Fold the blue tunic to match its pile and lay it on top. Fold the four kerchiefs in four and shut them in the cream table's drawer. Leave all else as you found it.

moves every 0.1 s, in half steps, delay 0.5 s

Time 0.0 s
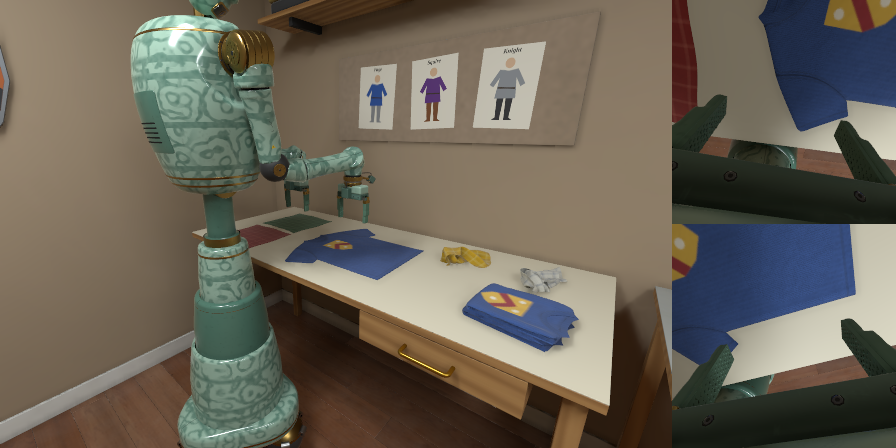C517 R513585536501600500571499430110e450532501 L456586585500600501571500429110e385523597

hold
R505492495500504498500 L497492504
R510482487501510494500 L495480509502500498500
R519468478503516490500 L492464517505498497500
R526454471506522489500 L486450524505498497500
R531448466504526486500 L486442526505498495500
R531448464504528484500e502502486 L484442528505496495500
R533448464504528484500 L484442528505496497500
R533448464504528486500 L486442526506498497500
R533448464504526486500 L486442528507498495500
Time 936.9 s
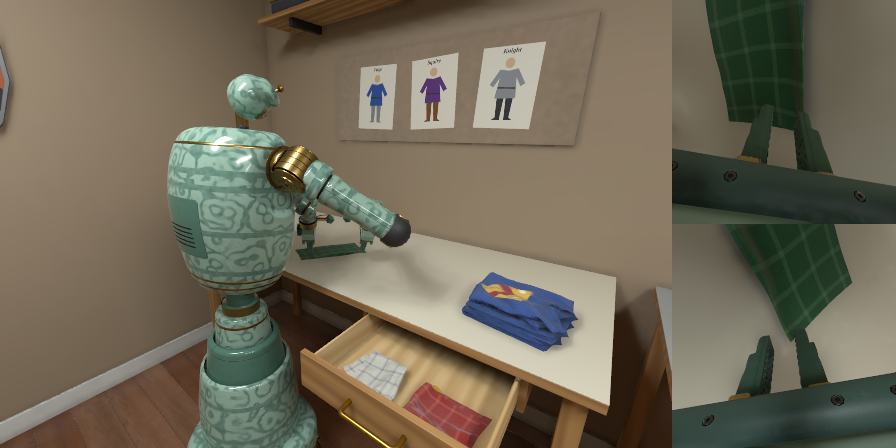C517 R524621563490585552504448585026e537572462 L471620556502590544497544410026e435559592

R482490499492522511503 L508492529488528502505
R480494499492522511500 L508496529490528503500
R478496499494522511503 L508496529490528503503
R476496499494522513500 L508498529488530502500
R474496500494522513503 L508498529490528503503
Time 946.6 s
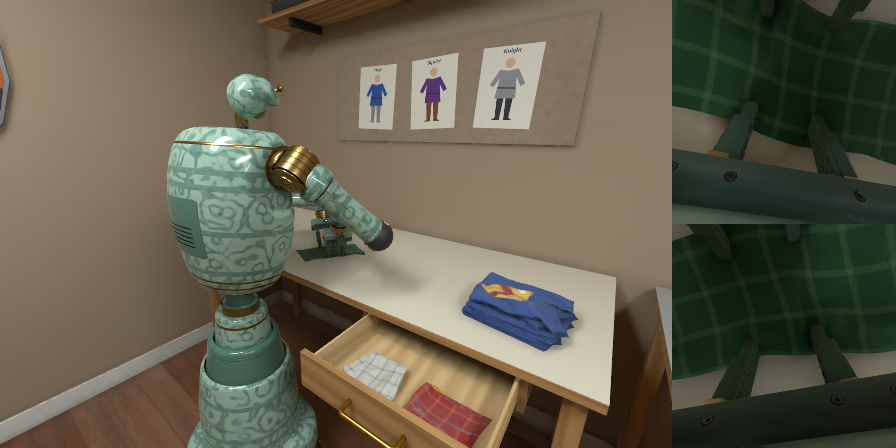C517 R496631564490594534594498534053e529582479 L487632586512593466406500467053e408578599

hold
hold
hold
R500508500498500500500 L500510500
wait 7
L500508500
R500508500500500500494 L500508500500498500495
hold
L498510500
hold
R500510500498500500494 L498510500500500502493
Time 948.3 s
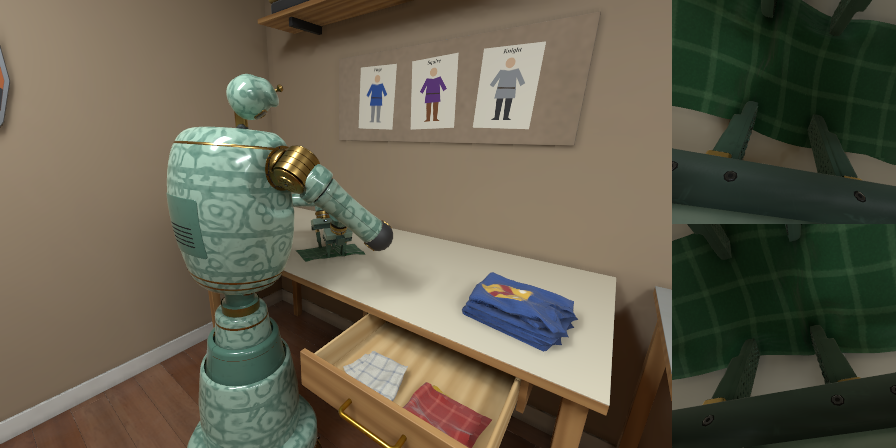C517 R496632564490594533594499534053e529582479 L487632586512593466406500467053e408578599

hold
R500508498
hold
R500508500500500502494 L498508500502500500494
hold
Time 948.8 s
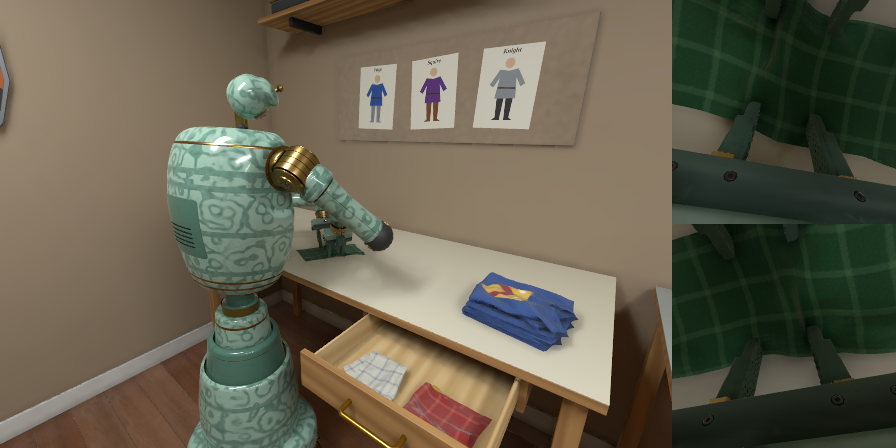C517 R496632564490594533594499534041e529582479 L487632586512593466406500466041e408578599

R500510500498500500500 L498510500
hold
R500508500498500500494 L498510500500500502494
hold
hold
hold
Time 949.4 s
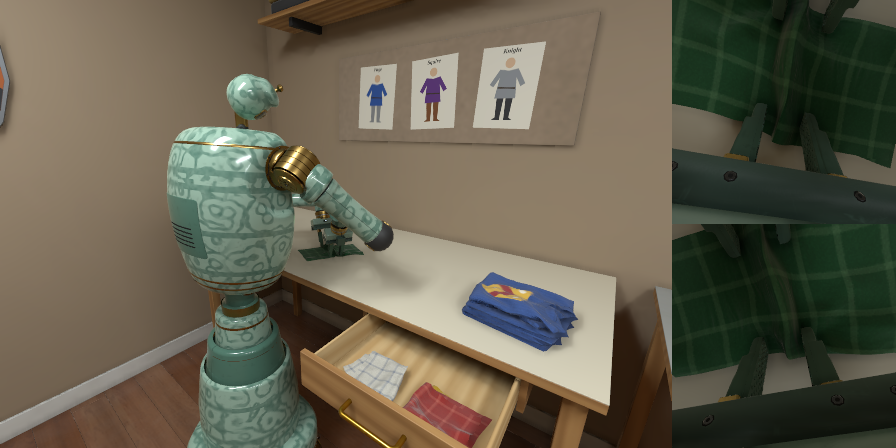C517 R496632564489594533594499534035e529582479 L487632586513593466406500466035e408578599

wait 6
R500510500500500502493 L498510502500500500494
hold
R498508500
hold
R498508500498500500494 L498510500500500502493
hold
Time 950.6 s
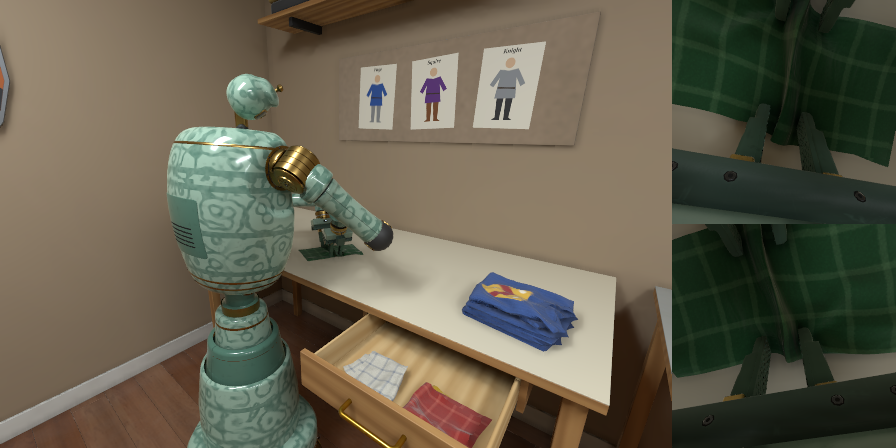C517 R496632564490594533594498534030e529582479 L487632586512593466406500466030e408578599

hold
hold
R498508500500500502494 L498510500502500500494
hold
hold
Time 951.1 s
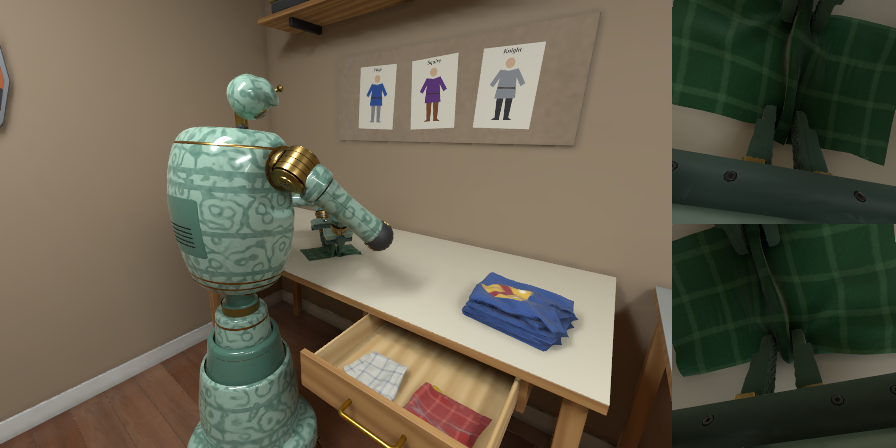C517 R496632564490594533594498534017e529582479 L487632586512593466406500466017e408578599

hold
R498510500498500500496 L498510500500500502495
hold
R498508498
hold
L498510500500500502495
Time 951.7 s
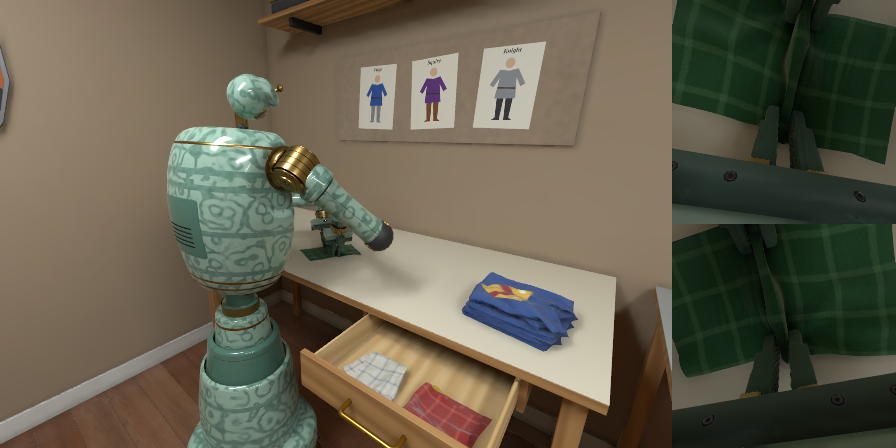C517 R496631564489594533594499534012e529582479 L487632586513593466406501466012e408578599

hold
hold
hold
R498510500 L498508502
hold
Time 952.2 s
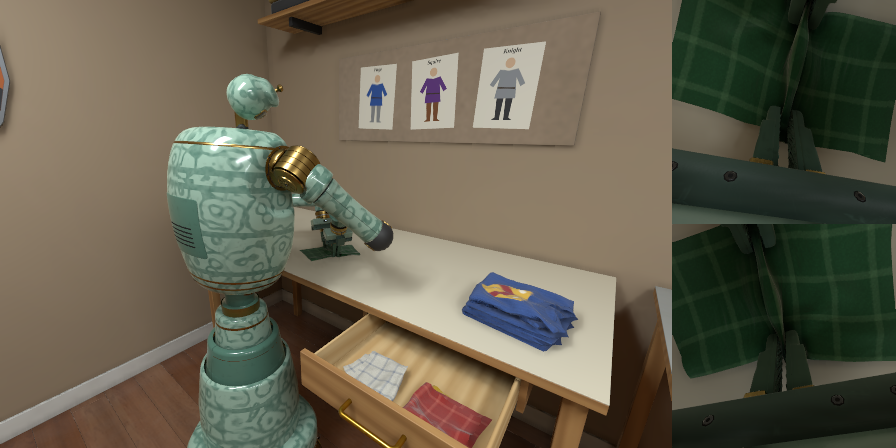C517 R496631564490594533594498534006e529582479 L487632586512593466406500466003e408578599

L498510500
R498508500
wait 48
R498504500497498504500 L498504502502502500500
R498498500 L498498502
R500488500497500504495 L500488502
R500476498 L500478500
R500472500 L498474500
R498474500 L498472500
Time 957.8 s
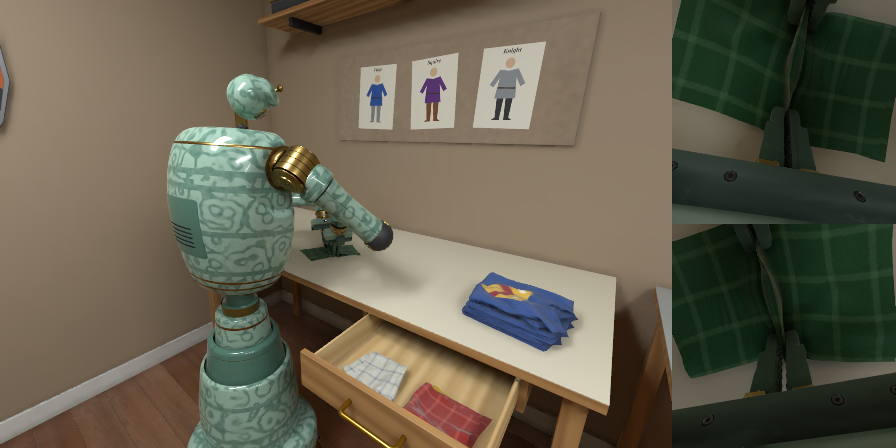C517 R496631564489594533594499534006e529582479 L487632586512593466406500467003e408578600

R500474500 L500474500
R500474500 L500474500
R500474500 L500474500
R500474500 L498474502
R500474498 L498476502
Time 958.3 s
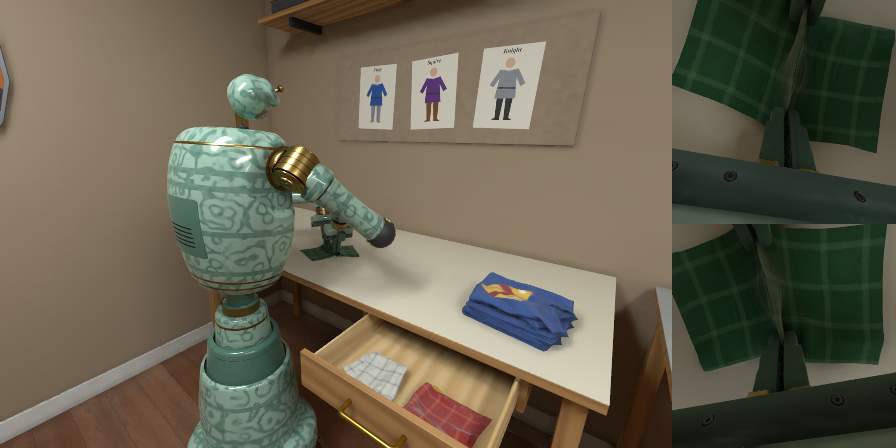C517 R496626564487594532594501534003e531579480 L487626586512593467406500467003e408576602

R498474498 L500474500
R500474500 L500472500
R500476500 L498476502
R498478500 L498480502
R498484498 L500484500
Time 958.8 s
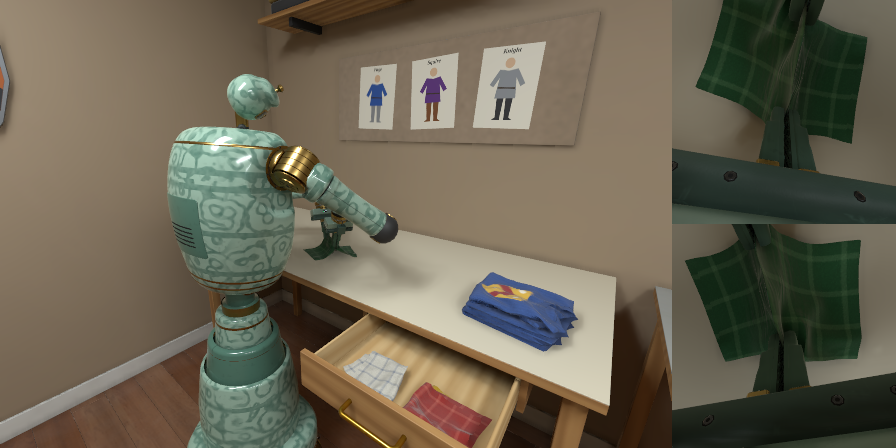C517 R496619564487594532594501534003e533576481 L487619586512593466406500467003e408572604

L500492500
hold
hold
R500504500 L498506500
R500510498 L498512500
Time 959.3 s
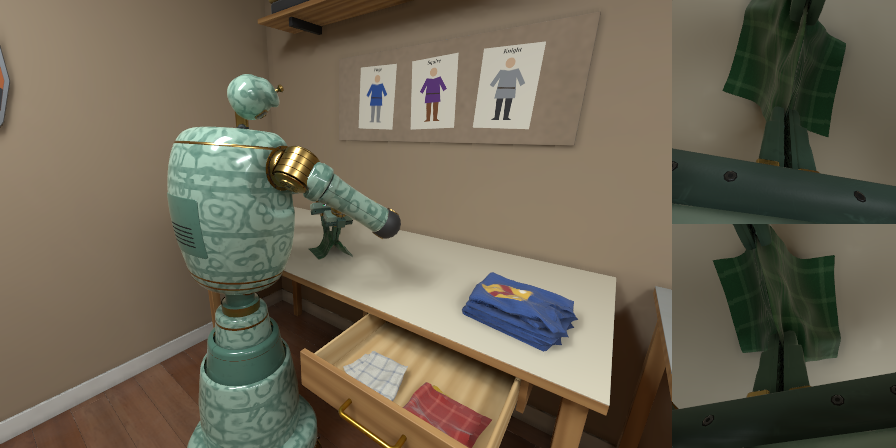C517 R496613564487594532594501534003e534573483 L487614587512593466406500467003e408570606

R500518498 L498520500
R500524498500500498500 L500524500
R498526498 L500526500
R498526498 L498526500
R500526498 L498526500
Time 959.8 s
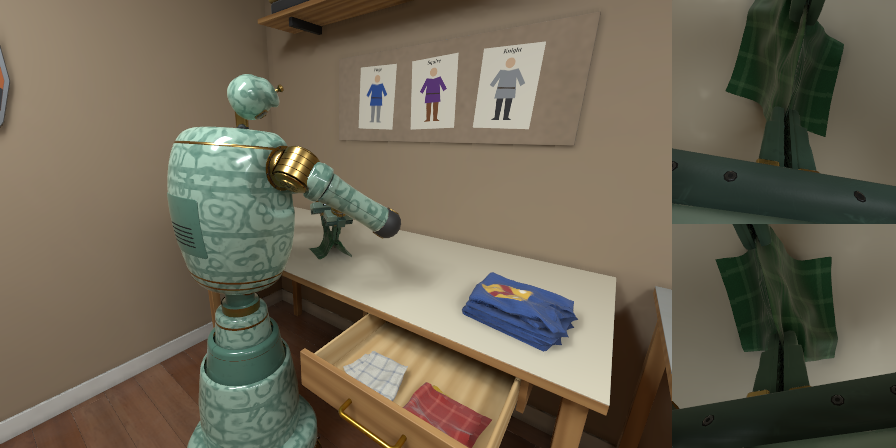C517 R496614564487594532594501534003e535573483 L487614586512593466406500467003e408569606

R500526500 L500526500
R500526500 L500526500500498500500
R500526498 L498526500
R500524498 L500526500
R500524498502500498500 L500526500
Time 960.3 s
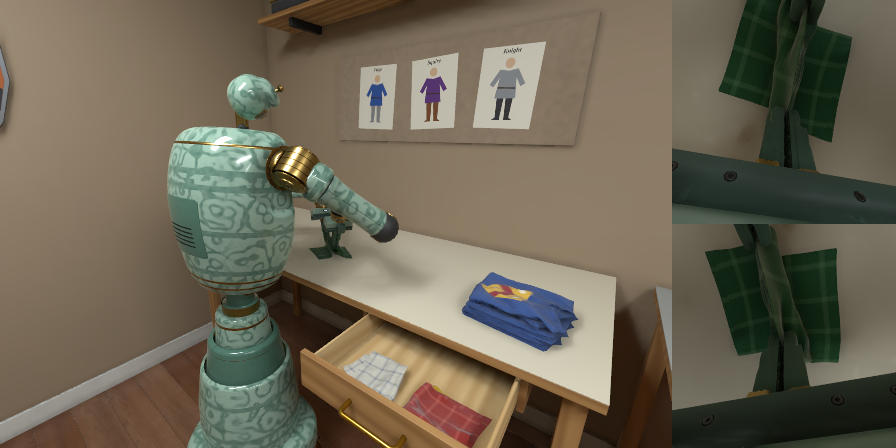C517 R496620564488594532594501534003e533576482 L487621586512593466406500467003e408573604

R498520498 L498520500
R500514498 L498514500
R500508498 L500508502
hold
hold
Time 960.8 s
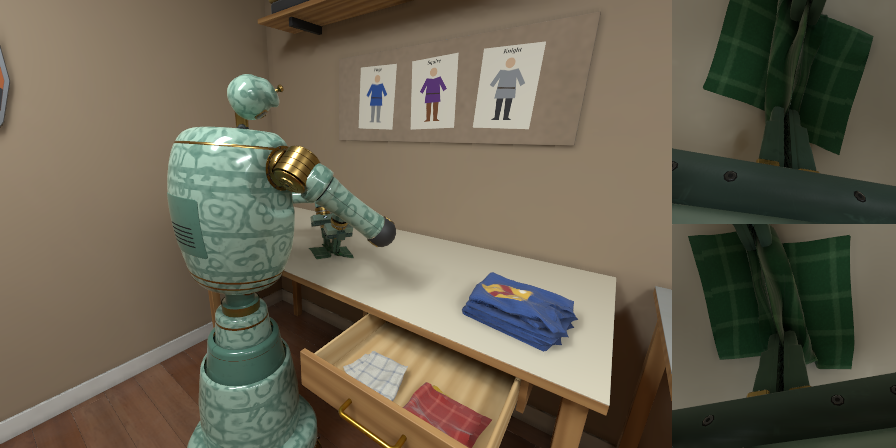C517 R496628564488594532594500534003e530580480 L487629586512593466406500466003e408576601

hold
R500500498498502500522
R498498498498502500530
R494496501
R492498503500500500507
R492498503
